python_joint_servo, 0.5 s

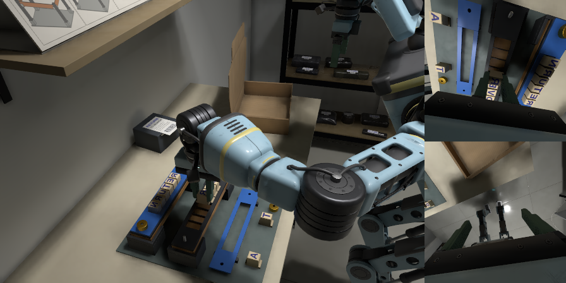R joints 151 34 -81 120 -56 99 -89, 348 -111 275, 0 0 -100, 0 -100 0, 110. L joints 131 70 -95 91 93 -93 -60, 515 473 104, 0 0 -100, 99 16 0, 26. Torso joints 340. Base. Camera 173 972 694, 43 -69 -58, -87 -49 -4
right.servo_j([2.637, 0.590, -1.407, 2.093, -0.970, 1.725, -1.554])
right.gripper.move(0.110)
left.servo_j([2.289, 1.218, -1.666, 1.583, 1.625, -1.627, -1.047])
left.gripper.move(0.026)
torso.move(0.340)
base.move(0.000, 0.000, 0.000)

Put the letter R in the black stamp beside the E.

left.servo_j([2.269, 1.220, -1.669, 1.589, 1.617, -1.605, -1.042])
left.gripper.move(0.022)
